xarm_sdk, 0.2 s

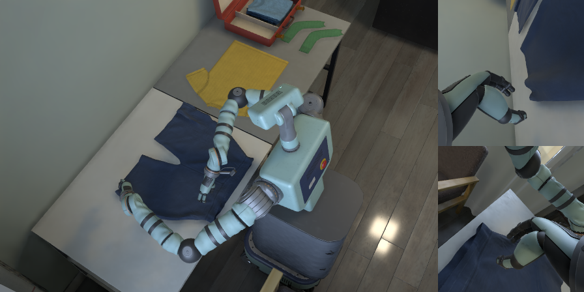R 324 244 229, 0 5 -100, 9 99 5, 39, tips 12 14 104, 18 65 105, 4 65 105. L 652 416 223, 52 20 -83, -55 82 -15, 43, tips 13 -11 104, 18 -67 105, 3 -68 105. Base. Camera -220 842 1955, 31 -41 -86, -85 -53 -6
right.set_servo_cartesian([324.4, 244.1, 228.6, 177.1, 0.0, 175.1])
right.set_gripper_position(412)
right.move_thumb(12.4, 13.6, 104.2)
right.move_index(17.6, 65.0, 105.3)
right.move_middle(3.6, 65.5, 105.4)
left.set_servo_cartesian([651.9, 416.1, 223.0, -170.0, 32.7, -140.9])
left.set_gripper_position(458)
left.move_thumb(12.6, -11.3, 104.3)
left.move_index(17.8, -67.1, 105.4)
left.move_middle(3.3, -67.5, 105.1)
base.move(0.0, 0.0, 0.0)

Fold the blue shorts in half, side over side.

right.set_servo_cartesian([306.8, 279.2, 215.6, 178.5, 0.1, 176.6])
right.move_thumb(12.5, 13.3, 104.2)
right.move_index(17.5, 65.1, 105.3)
right.move_middle(3.6, 65.7, 105.3)
left.set_servo_cartesian([651.8, 416.0, 223.3, -170.0, 32.7, -141.0])
left.set_gripper_position(461)
left.move_thumb(12.7, -10.6, 104.3)
left.move_index(17.8, -67.3, 105.4)
left.move_middle(3.4, -67.3, 105.1)
